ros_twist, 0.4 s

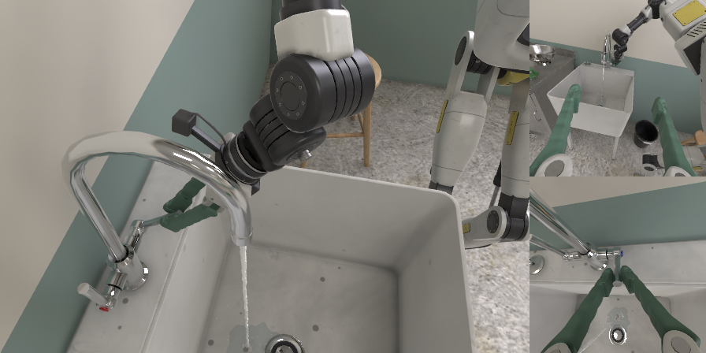R 526 -683 401, 18 -64 -75, -98 -17 -10, 12. L 416 94 664, 11 -96 -25, -99 -11 -2, 124. Camera 821 -495 940, -59 -10 -80, -19 98 2

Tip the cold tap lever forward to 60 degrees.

right_twist: {linear: {x: 0.000, y: 0.003, z: -0.004}, angular: {x: 0.00, y: 0.02, z: 0.01}}
right_gripper: {position: 0.000}
left_twist: {linear: {x: 0.000, y: 0.000, z: 0.000}, angular: {x: 0.00, y: 0.00, z: 0.00}}
left_gripper: {position: 0.124}
